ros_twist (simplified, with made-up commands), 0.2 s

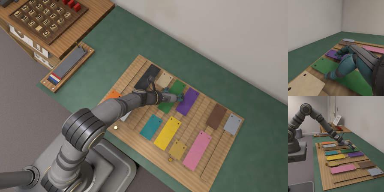R 608 -120 896, 72 4 -69, 15 -98 11, 64, tips 12 1 104, 18 78 106, 3 78 105. Base. Camera 246 -166 1702, 30 17 -94, 59 -81 4

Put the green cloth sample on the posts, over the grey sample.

twist: {linear: {x: 0.009, y: -0.002, z: -0.051}, angular: {x: 0.00, y: 0.00, z: 0.00}}
gripper: {position: 0.064}
thumb: {thumb_x: 0.000, thumb_y: 0.000, thumb_z: 0.000}
index: {index_x: 0.000, index_y: 0.000, index_z: 0.000}
middle: {middle_x: 0.000, middle_y: 0.000, middle_z: 0.000}
cmd_vel: {linear: {x: 0.000, y: 0.000}, angular: {z: 0.00}}
